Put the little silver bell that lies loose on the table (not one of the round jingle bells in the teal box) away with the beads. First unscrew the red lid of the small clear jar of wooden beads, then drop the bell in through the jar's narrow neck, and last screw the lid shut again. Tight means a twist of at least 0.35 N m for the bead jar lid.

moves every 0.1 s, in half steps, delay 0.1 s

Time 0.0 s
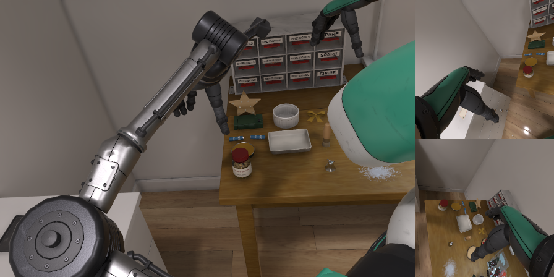C538 R560596443500600500436500577096t515488623i521606624m504606625r487607622l472604602e650575394 L483600393501600500565500424096t515512623i521394624m504394625r487393622l472396602e451576305

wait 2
Li501500500r500511501l500502501
Li502500500m501500500r500542494l502524507
Li502500500m502500500r502563467l506554496
Lr503549448l507560468
Ll505537455
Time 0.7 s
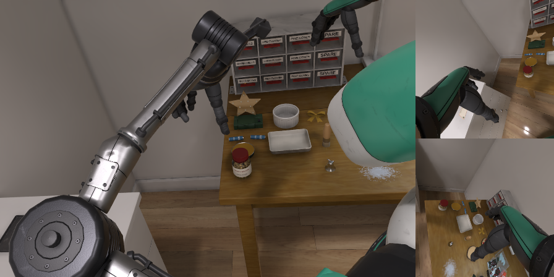C538 R560596443500600500436500577096t515488623i521606624m504606625r487607622l472604602e650575394 L483600393501600500565500424096t515512623i523395624m505394625r488439612l474425609e451576305

Ll501510466
Ll500500486
Lr500500498l500498495
Lr500499496l500499497
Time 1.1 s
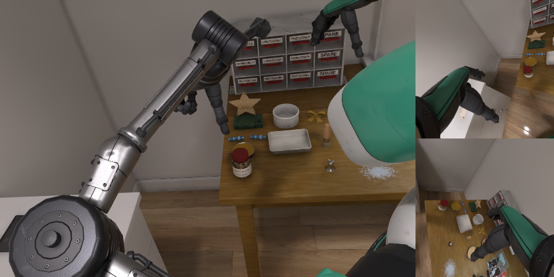C538 R560596443500600500436500577096t515488623i521606624m504606625r487607622l472604602e650575394 L483600393501600500565500424096t515512623i523394624m506394625r490460570l478462563e451576305

Ri501500500r500489501l500498501
Ri502500500m501500500r500458494l502476507 Lr500500498
Ri502500500m502500500r502437467l506446496 Lr500500499
Rm502500500r503451448l507440468
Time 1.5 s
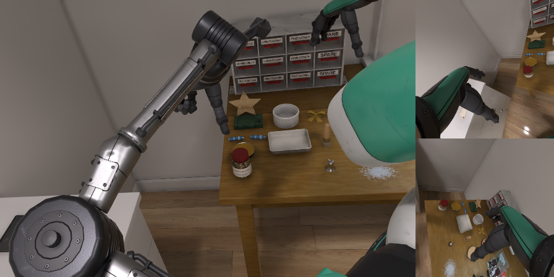C538 R560596443500600500436500577096t515488623i522605624m504606625r487588622l472597606e650575394 L483600393501600500565500424096t515512623i523394624m506394625r490460567l478461560e451576305

Rl505463455
Rl501490466
hold
Ri500498501r500501495l500501494 Li501502501
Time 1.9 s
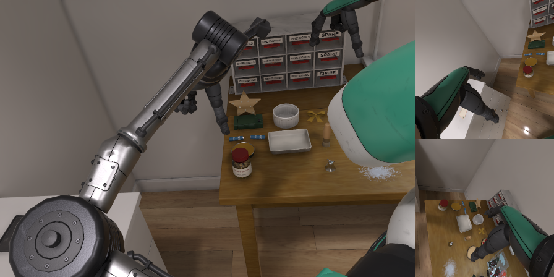C538 R560596443500600500436500577096t515488623i523606624m506606625r490540571l479538566e650575394 L483600393501600500565500424096t515512623i523394624m506394625r490460566l478461560e451576305

R499510497500498500500t500506501i500492501m500494500 L501506503502500497500t500495501i500507501m500505500
R497528493500494500500t500510501m500490500 L499518509507498493500i500507501
R497558491500490500500t500508501m500495500r500500499 L499536516512496489500t500496501m500505500
R496584488500486500500i501498500m500495500 L499550523520496485500t500495501m500502500
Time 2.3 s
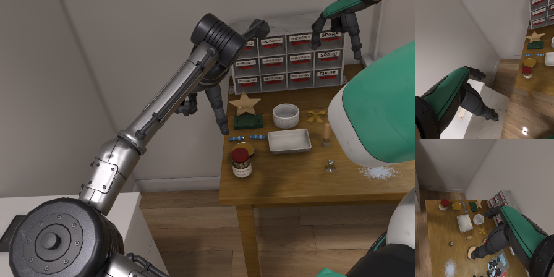C538 R560599442500600500435500576091t515494624i523598626m506600625r490540566l479539560e651578394 L483602394503600502565500424094t515508624i523401626m506398625r490460566l478461560e451577305

R491606484500482500500t500508501i500495500m500496500r500500499l500500499 L496568531525494478500t500487502i500505501m500505500r500500498l501500498
R485620480500478500500t500501500i500499500m500498500r499500500l501500500e479674517 L496582538531494473500t500497500i500501500m500502500r499500500l501500500
R473624479500476500500r499500500e481634499 L495592543535492470500t500503499i500499500
R458620484500476500500r500500501 L495596543539492468500t500506499r500500501
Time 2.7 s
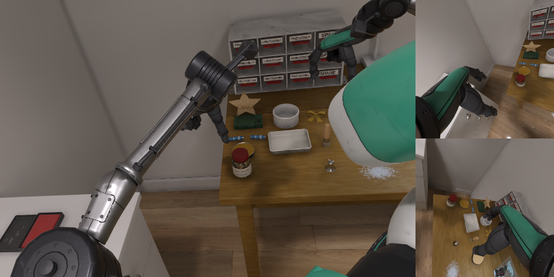C538 R558619440500600500426500568079t515501625i523594625m506595625r490540566l479539559e650605399 L483614400516597518568502427081t515499625i523405626m506402625r490460565l479461559e447588302

R446598490500494500500e483528508 L496596541536492469500
R443570498500524500500t500499500e455540523 L496594541535492470500e496576478
R435546504499548502500e423566535 L497592544535492470500e502576482
R421532509499558502500 L496594545536492469500e510584482
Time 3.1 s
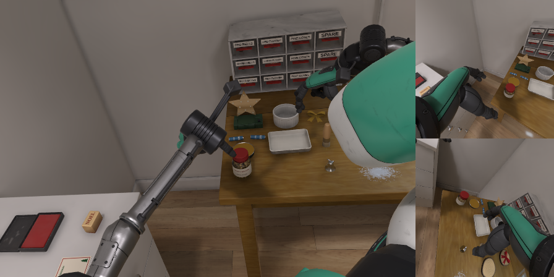C538 R549639438501600500425501566083t515498624i523596625m506596625r490540567l479539560e645617400 L484633410534585541572504431088t515505624i523402626m506402625r490460566l479461560e445604297

R407526512500562500500 L496602545537490467500e519598486
R396516514503562499500e347552536 L496600545539490468500e530606491
R392512516503562499500 L497602547539490468500e544616496
R391510518502564501500 L498600545537492470500
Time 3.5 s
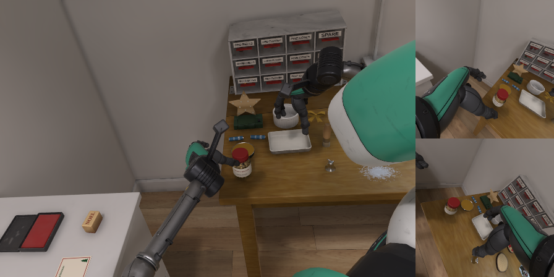C538 R528646440500600499461501592083t515498624i523596625m506596625r490540567l479539560e612632409 L484654421549560563577503437088t515505624i523402626m506402625r490460566l479461560e450627294

R391512518502564501500 L502594540535492470500
R391512518502564501500 L505582532531492475500
R399516516501562498500 L506566523525492481500
R419526513501558498500 L507550514517494485500
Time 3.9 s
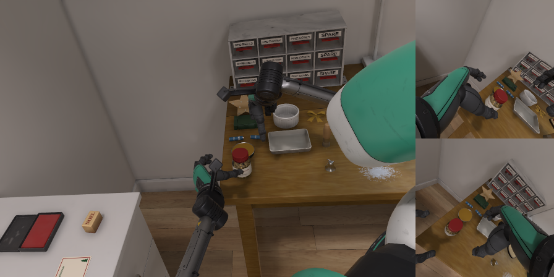C538 R509648444500600499498501600083t515498624i523596625m506596625r490540567l479539560e588633409 L485669428556537575580501440088t515505624i523402626m506402625r490460566l479461560e462644294

R444536511502552501500 L503532509511496491500
R474540506502540501500 L502516504506496495500
R495534504502526501500
R503520502502512501500
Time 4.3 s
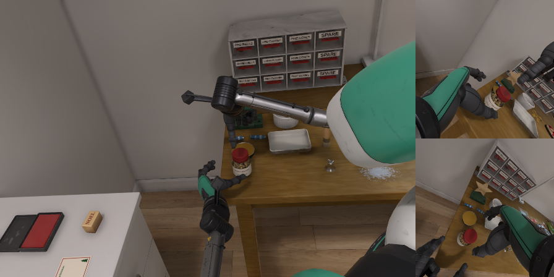C538 R497654445500600499532500595083t515498624i523596625m506596625r490540567l479539560e569631403 L486676430556526579581500442088t515505624i523402626m506402625r490460566l479461560e473655294

hold
R500500500500502500500
hold
hold
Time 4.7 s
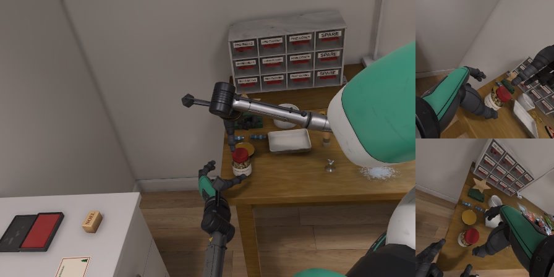C538 R497657446500600500538500593083t515498624i523596625m506596625r490540567l479539560e568631403 L486676430556526579582500443088t515505624i523402626m506402625r490460566l479461560e474655294

R501512498t500501500i500499500m500498500 L509504508t500499500m500502500
R501526498t500505500i500495500m500495500 L518512517t500495500i500504500m500505500
R502542497 L527518528
R501546498t500504500i500495500m500495500e511514495 L531520536t500496500i500503500m500505500
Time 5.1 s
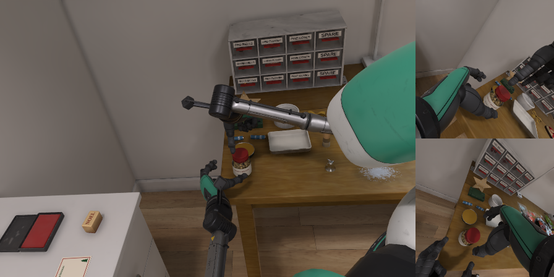C538 R497659445500600500538500593080t515499625i523594625m506594625r490540567l479539560e568632402 L488677432556526579582500443085t515503625i523403626m506404625r490460566l479461560e476656296

R501546498t500504500i500495500m500495500e509512497 L533518540t500497500i500503500
R501540498t500504500 L529516539t500491501i500503500m500505500r500500499l500500499
R499534497t500511500i500495500m500495499r500500499l500500499 L524512533t500499500i500500499m501501500r500501500l500500499
R499526497t500501500i500499500m500499500l500501500 L516508526t500496500i500501500m500502500r500500499
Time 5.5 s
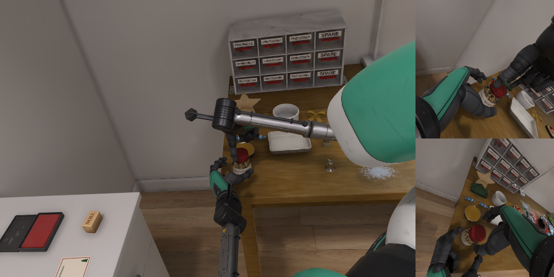C538 R497668445500600500538500592068t515505625i523588625m506588625r490540567l479539560e569635401 L494681439556525579582500442073t515497625i523408626m506409625r490460566l479461560e484657304

R500516500t500507500i500496500m500496500l500500499 L510504514t500503499m500498500r500500501l500500501
Rt500497500i500501500m500501501l500500501
Rm500501500
hold
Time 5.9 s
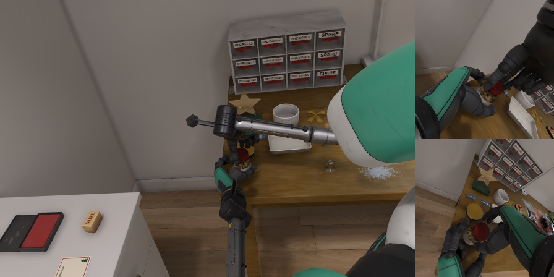C538 R497672445500600500538500593058t515511625i523584625m506584625r490540566l479539559e570636400 L497682443556526579582500442073t515497624i523409626m506409625r490460566l479461560e488657307

Lr500500499
hold
Rt500502500i500497500m500497500 Lt500496500i500501500m500503500
Rt500504500i500495500m500495500 Lt500494500i500503500m500505500
Rm500495500 Lt500494500m500505500
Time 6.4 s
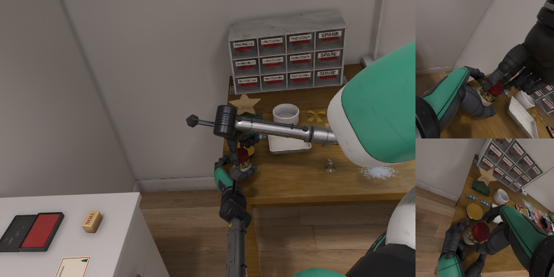C538 R497672445500600500538500593061t515508625i523585625m506585625r490540566l479539560e570636400 L497682443556526579582500443071t515496624i523409626m506410625r490460566l479461560e488657307

Rt500504500i500495500m500495500 Lt500494500i500503500m500505500
Rt500504500i500495500m500495500 Lt500495500i500504500m500505500
Rt500504500i500495500m500495500 Lt500495500m500505500
Rt500504500i500495500m500495500 Lt500496500i500504500m500505500
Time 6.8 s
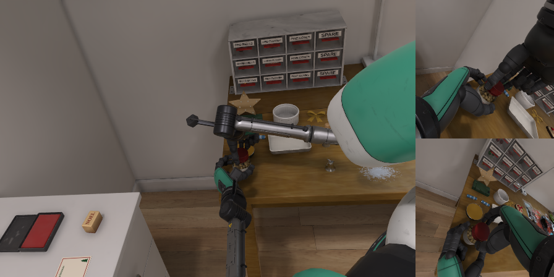C538 R497672445500600500538500593050t515513625i523578625m506578625r490540566l479539560e570636400 L497682443556526579582500443058t515489624i523414626m506417625r490460566l479461560e488657307

Rt500504500i500495500m500495500 Lt500496500i500504500m500505500
Rt500504500i500495500m500495500 Lt500496500i500504500m501500500
Rt500499500i501500500m500498500 Lt500501500i501504500
Rt501517497i499492499m500493498r500500499l500500498 Li500505500
Rt503535490i498484496m500485495r500500497l501500497 Lt500492499i500503499m500504499l500500499
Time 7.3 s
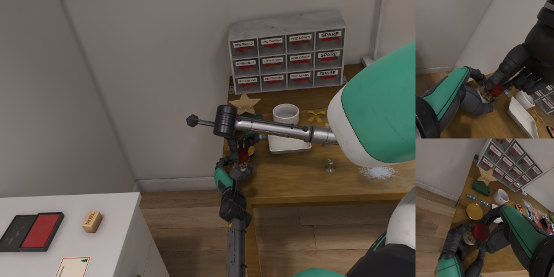C538 R497672445500600500538500592043t515515625i524574626m506573625r490540566l479539560e570636400 L497682443556526579582500443053t515487624i524419626m507418625r490460566l479461560e488657307

Rt505546482i498477493m500479491 Lt501474495i499512498m499513497r500500498l500500497
Rr500500497l501501497 Lt503458488i498520496m499520494r500500497l501500497
Rt505545482i497475492m499476491r500500497 Lt504455484i498523495m499522493r500500497
Rl500500498 Lt504454484i498525495m499524493r500500497l501499497
